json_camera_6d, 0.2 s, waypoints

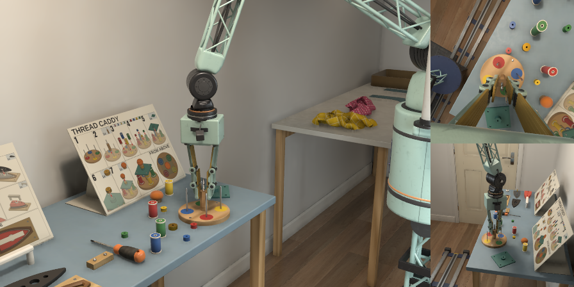R -36 148 1679, 1 96 30, -98 -5 21, 23. Base. Camera 713, -1 -96 -29
{"arm": {"position": [-0.036, 0.148, 1.679], "rotation": [-0.212, 0.292, -0.933, -0.977, -0.051, 0.206], "gripper": 0.023}, "base": [0.000, 0.000, 0.000]}

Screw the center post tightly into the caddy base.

{"arm": {"position": [-0.036, 0.149, 1.679], "rotation": [-0.541, 0.250, -0.803, -0.841, -0.147, 0.521], "gripper": 0.000}, "base": [0.000, 0.000, 0.000]}
